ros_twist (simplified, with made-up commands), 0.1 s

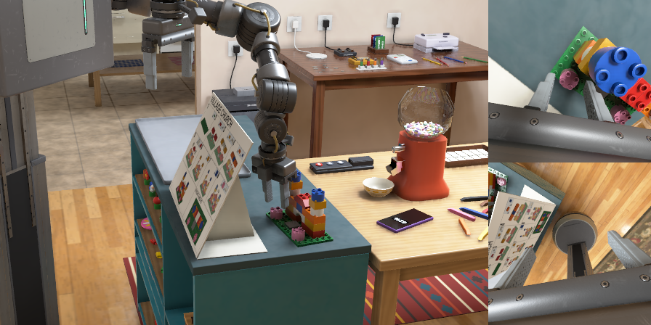R 456 -38 443, 0 0 -100, 0 -100 0, 110. L 524 318 55, 4 15 -99, 97 -24 0, 44. Base. Camera 1295 -1184 803, -47 81 -36, 86 51 2

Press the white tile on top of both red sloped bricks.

right_twist: {linear: {x: 0.000, y: 0.000, z: 0.000}, angular: {x: 0.00, y: 0.00, z: 0.00}}
right_gripper: {position: 0.110}
left_twist: {linear: {x: -0.040, y: 0.034, z: 0.218}, angular: {x: 0.00, y: 0.00, z: 0.00}}
left_gripper: {position: 0.044}
cmd_vel: {linear: {x: 0.000, y: 0.000}, angular: {z: 0.00}}
